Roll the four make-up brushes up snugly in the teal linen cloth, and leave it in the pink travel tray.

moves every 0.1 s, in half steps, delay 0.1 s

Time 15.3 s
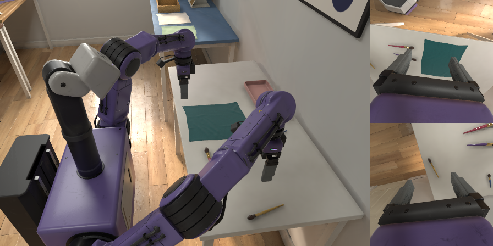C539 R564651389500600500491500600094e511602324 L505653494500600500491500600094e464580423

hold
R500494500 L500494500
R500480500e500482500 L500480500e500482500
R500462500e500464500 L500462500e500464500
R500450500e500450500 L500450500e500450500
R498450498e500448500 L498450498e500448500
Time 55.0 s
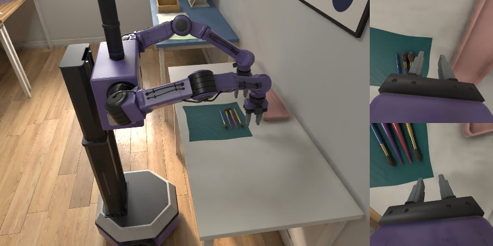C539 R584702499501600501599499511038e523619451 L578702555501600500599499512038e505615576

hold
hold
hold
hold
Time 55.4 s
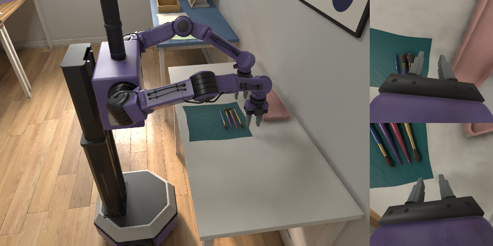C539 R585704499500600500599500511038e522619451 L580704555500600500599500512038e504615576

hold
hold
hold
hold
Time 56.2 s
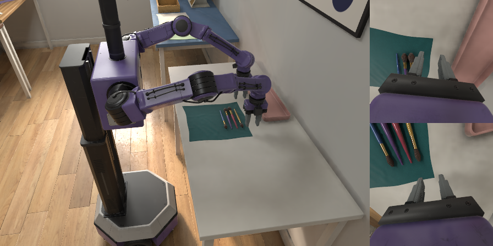C539 R585703499500600500599500511038e522619451 L579703555501600500599499512038e504615575

R497546505 L490544504
R497560507 L491560506
R499562506 L493560505500502500500
R501552506 L495552505
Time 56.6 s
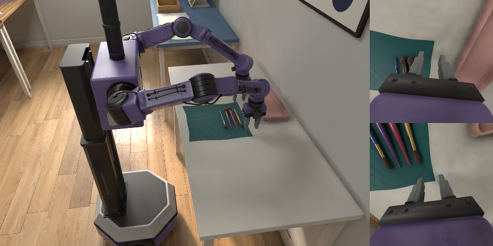C539 R584709499500600500599500511038e523623451 L578709556500600500599500512038e505617576

R498540502 L496540503
R498524500 L496524501500500500500
R498510500500500498491 L498510500500500500491
R496504499 L496504499
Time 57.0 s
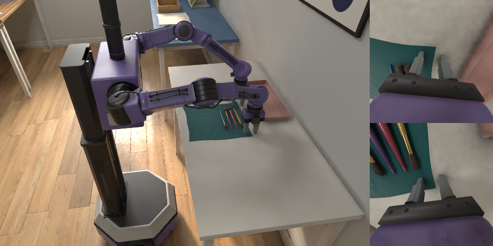C539 R584717500500600500599500511038e524627453 L577717556500600500599500511038e506621576

R492504499500500500489 L492504499500500500489
R489504498 L490504500
R488504498500500500490 L488504500500500500491
R488504498 L486504498
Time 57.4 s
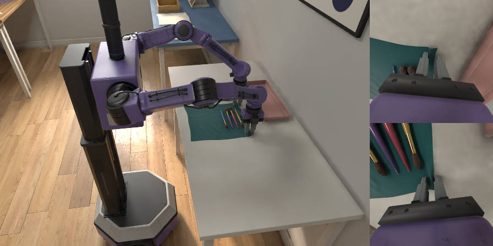C539 R583717500500600500599500511019e524626452 L576717556500600500599500511019e506620576

R488504498500500500495 L488504498500500500495
R488504498 L486504498500500502495
R488504498 L488504498
R490504500 L489504498
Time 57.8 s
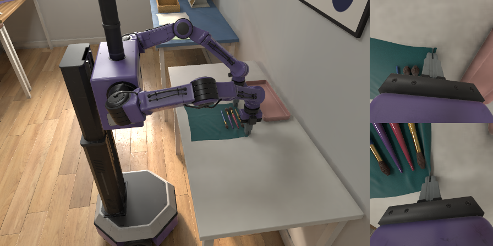C539 R581717500500600500599500511002e524625451 L574717556500600500599499511002e505618576

R494504499 L494504499
hold
hold
hold
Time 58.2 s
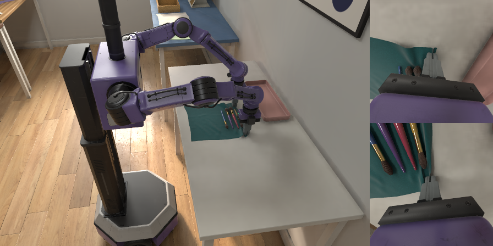C539 R580717500500600500599500511002e524624450 L573717556500600500599500511002e505617576

Le500506512
Le500514528
Le501524544
Le500532553
Le499538555
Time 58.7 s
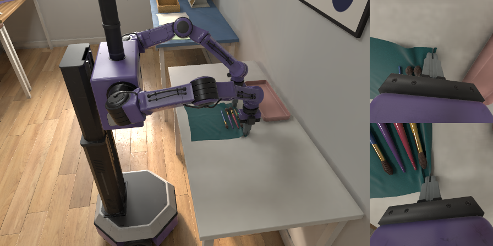C539 R580717500500600500599500511002e524624450 L573717556500600500599500511002e505619580

Le498544553
R498494498499500496500 L500494500501500494500e493524548
R494478499502500486500 L498478500501500484500
R488462498502500473500 L492462499502500473500
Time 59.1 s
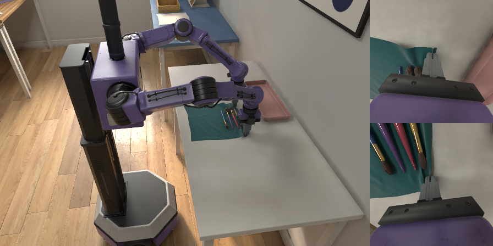C539 R580717500501600500599499511002e524624450 L573717556500600500599499511002e505625589

R477454498503500467500e472420466 L479454497503500467500
R465456495504500463500e467416473 L467456497504500463500
R459464496504500463500e461414482 L459464496504500461500
R453474495504500461500 L455474495504500461500
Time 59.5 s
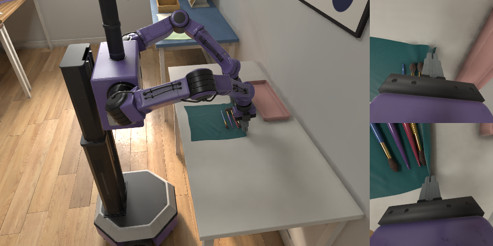C539 R577710499518598502598482511002e520612444 L570710555518598503598482511002e500614594

R449484496504500461500 L450484494504500461500e460418480
R446492494504500461500 L446492494504500463500e465424461
R446500494504500463500 L444500495504500463500e474440453
R448510494505500465500 L449510496503500467500e484464466
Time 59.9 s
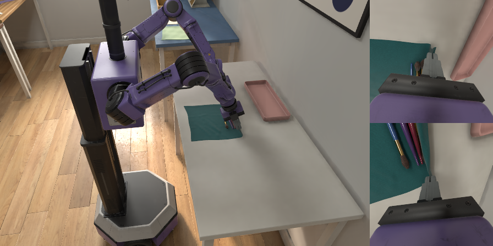C539 R568707498541591504591459511002e512598446 L562707555541591505591459510002e493600592

R452520493505502471500 L453520495502500471500
R457528497504502475500 L459526494502500475500
R463530496504500477500 L463530494502500475500
R469526499503500481512 L473524494501500480512
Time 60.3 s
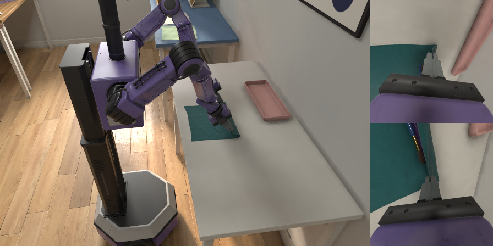C539 R560709497557582506581443509002e509595451 L553709554556582507582443509002e491597589

L483516497
R492506501501500494500
hold
R500500500
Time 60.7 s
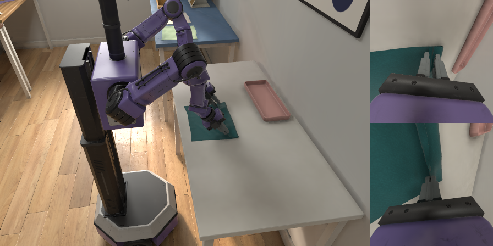C539 R556713497564577507576436508002e511597453 L550713553564577507576436509014e494601591

hold
R490488500499500506500 L490488500501500504500
R473470496499500516500 L471470497498500514500
R448456494497500529505 L446456494498500529505
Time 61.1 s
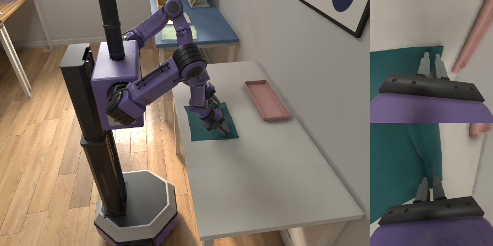C539 R556712497563577507576436508014e511597453 L550712553563577507577436509014e493600591

R423454490494500539500 L422454492496500541500
R403460489494500550507 L403462489496500549510e434426480
R389468489495500558500 L391468487493500558500e443452513
R381478493496500561506 L384478486491500560507e459482547
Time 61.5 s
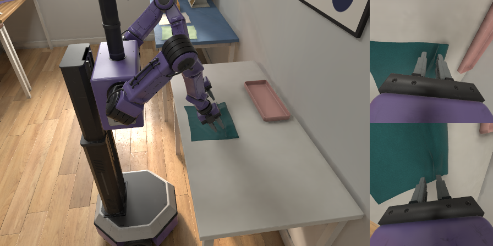C539 R545705495547588504588453510026e503587448 L538705552546588506588453509026e484588588

R377486493495500559500 L380486483491500560500e474506565
R377500491495500556506 L380500483492502554505e489518558
R381512489495500547500 L382512484495502545500e500520540
R405518489497500535500 L403516489495500535500
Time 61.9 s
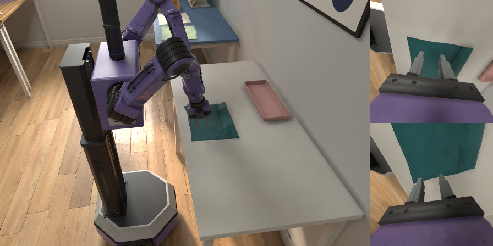C539 R525702494516599502598484511038e501586438 L518702550515599502598485511038e478586596

R442514493 L440512493
hold
hold
hold
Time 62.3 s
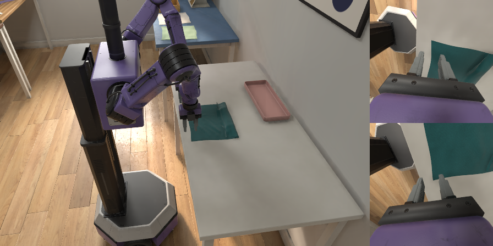C539 R512705492501600500599499511038e503589435 L506704548501600500599499511038e479588599

hold
R504522499 L502522500
R508542501 L504544499
R512556500 L504558501
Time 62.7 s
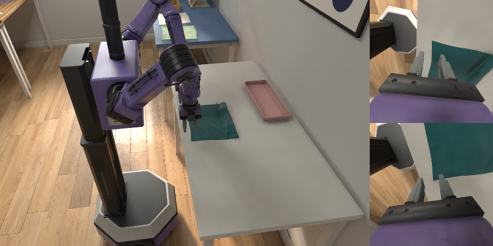C539 R513706492501600500599499511038e503589435 L506706548500600500599500511038e479589599

R512554500 L506556501
R506546501 L504546501
R502536500500500500500 L500536500
R498522500 L498520500
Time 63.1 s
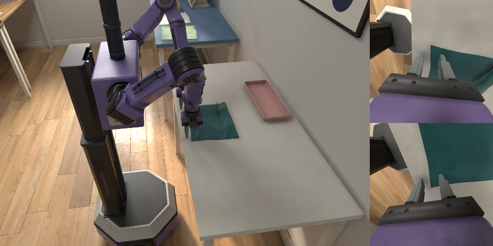C539 R514715492500600500599500511038e508594440 L507716548500600500599500511038e486592594

R500510500500500500490 L500510500500500500491
R504504501 L504504501
R508504501500500500491 L508504501500500500481
R512504502 L512504502
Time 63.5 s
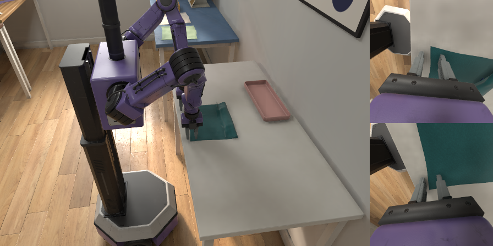C539 R515717492501600500599499511019e510595442 L507717548500600500599500511037e487593592

R514504502500500502491 L514504502500500500472
R514504502 L514504502
R514504500500500502495 L512504502500500502495
R516504501 L514504502
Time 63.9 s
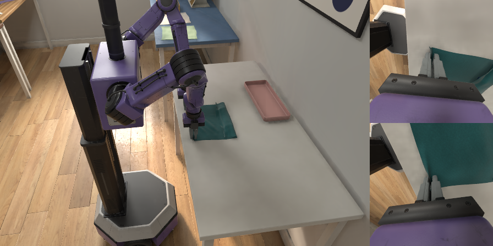C539 R517717493500600500599500511002e510596441 L509717549501600500599499511002e488594593

R516504501 L514504502
Le504510510
hold
L504504501
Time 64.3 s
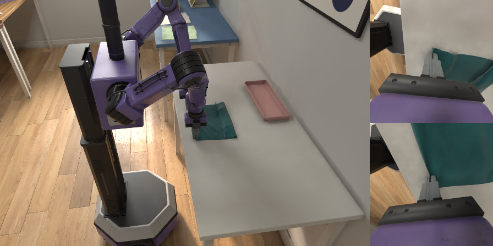C539 R518717493500600500599500511002e511597440 L511717549500600500599500511002e488595594

hold
hold
hold
R518476501 L521480503
R537450504e484482476 L537458504
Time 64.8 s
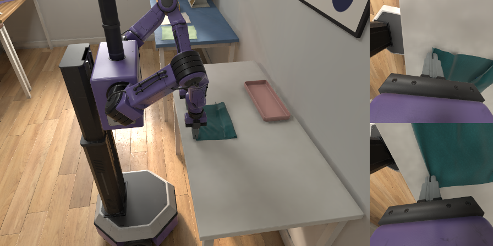C539 R519717493500600500599500511002e511597440 L511717549500600500599500511002e488595594

R554428506 L554436506
R560424507 L556430505
R572428507 L564434506
R584434509 L574438508
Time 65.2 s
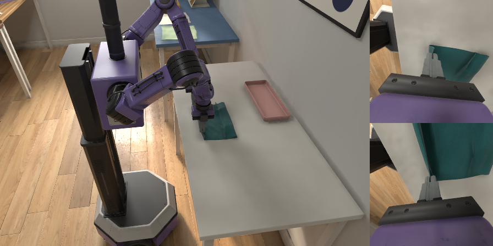C539 R528705494500600500599500511002e508594435 L520707550500600500599500511002e485594599

R595442509 L584444509e502510512
R601450512 L589448510e509514507
R605464512499500496500 L595456511500500498500e518518497
R609476513499500494500 L597466511e524522488
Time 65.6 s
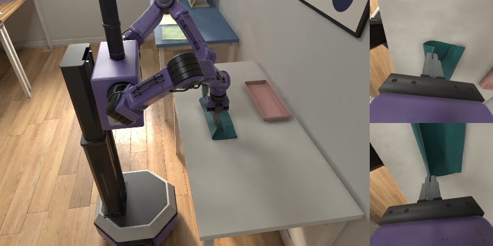C539 R544696496499600500599501511002e508595434 L534697551500600500599500511002e485595601

R613490512501500492500 L603480512501500494500e532528483
R615500512501500492500 L607492511501500494500
R611514511502500488500 L607502511501500492500
R605526510502500486500 L603510510500500490500
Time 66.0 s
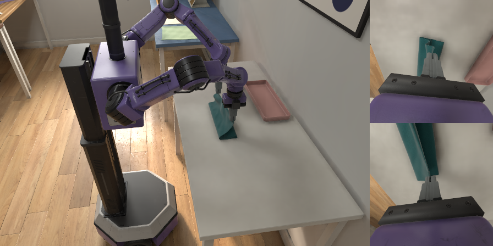C539 R563694498503600501599497511002e513600439 L552693553502600500599498511002e490600598

R597538509501500484500 L595522511502500488500
R590546508501500484500e526548538 L591532510502500486500
R580550507501500482500 L584540509501500484500
R570552507501500482500 L579546510501500484500
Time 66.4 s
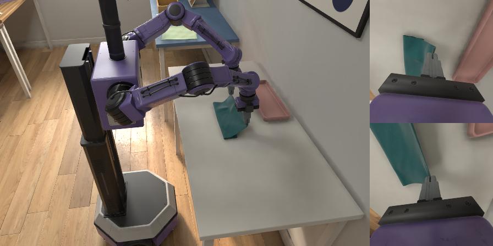C539 R580700499511599502599489511002e518608445 L568697555508600501599492511002e497607593

R560552507501500484500 L570548509501500484500
R552552506501500484500 L560548509503500483500
R549552504501500484500 L552548506503500483500
R543548503502500486512 L547548505502500486500
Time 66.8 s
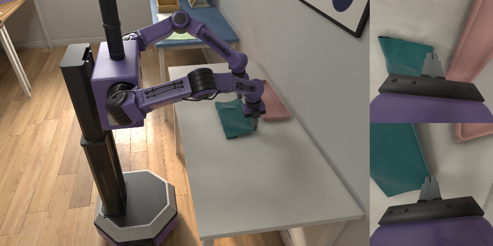C539 R590709501520598502597480510002e521616450 L580705557517599502598483511002e502615589

R529534503500500490500 L543548503502500486500e516542487
R514514502 L539544504502500486512
R506480501500500500500 L527530502
R500450500499500506511 L514510500
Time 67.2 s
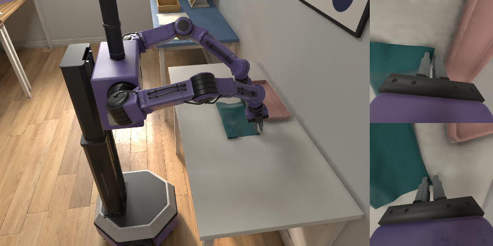C539 R595714501525597502596475510014e523622453 L588713557524597503596476511014e505622586

R480438499500500512500 L506478499498500502500
R455444495498500514515 L500452500499500508511
R426460492499500516500 L482440499498500512500
R407470490499500518523 L455446495498500514515
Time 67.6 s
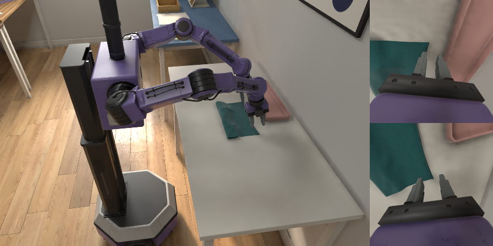C539 R591705501519598502598481510040e522617451 L589709558522597503597477511025e505623586

R397484488499500518500e479450467 L426458492499500516500
R391496489497500521523e479456471 L407468489499500516523
R389506487497500521500e482466475 L395484488499500518500
R395512488497500521500e486474474 L391496489497500521523
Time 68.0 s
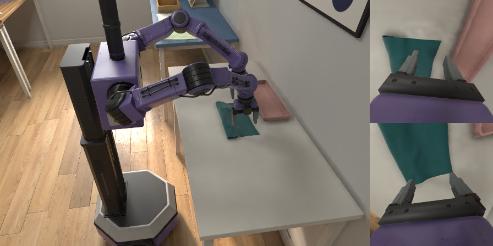C539 R574702499509600501599491511087e518609445 L577702556514599502598486511063e502614589

R425510490499500516500 L389508489498500523500
R459508494 L395512490497500521500e478478528
L426512494499500516500e485488521
R496502501 L461508496e494498511
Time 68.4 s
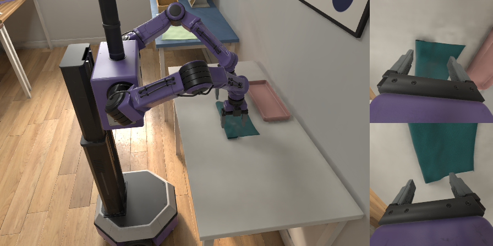C539 R562703497501600501599499511087e516605441 L558703554503600500599497511087e497607594

L488502498
hold
hold
hold
R500522500 L496524499
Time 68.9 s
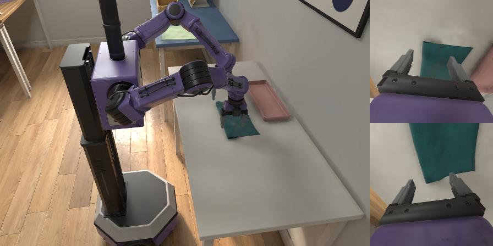C539 R562703498500600500599500511087e516605441 L556703554500600500599500511087e496607596

R500546500 L493546497
R502560500 L493560495
R502560498 L495558495
R500550498 L497548496
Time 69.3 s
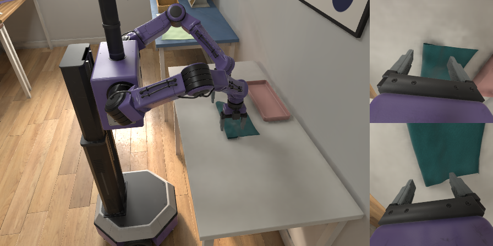C539 R562709498500600500599500511087e518609442 L555709553499600500599501511087e497610595

R498538500 L498540498
R498524500 L498524500
R500510500500500500478 L500512500500500498478
R502504500
